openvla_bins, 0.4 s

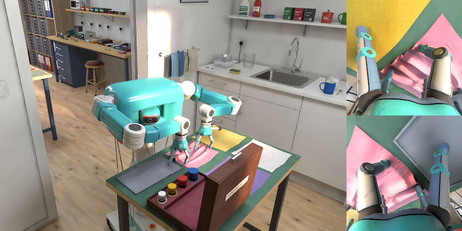R 33 234 1517, -3 91 41, -72 -31 62, 78, tips 0 -44 123, 83 0 119, 0 47 124, -85 0 117. L 182 171 1662, -3 91 41, 72 30 -62, 76, tips 0 43 123, 85 0 117, 0 -46 124, -84 0 118. Base. Camera 847, 2 -91 -41

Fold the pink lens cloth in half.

129 121 125 128 128 128 189 128 120 128 135 128 123 128 134 128 121 128 123 128 119 124 128 128 128 190 128 137 128 134 128 123 128 119 127 119 128 122 128 128 128
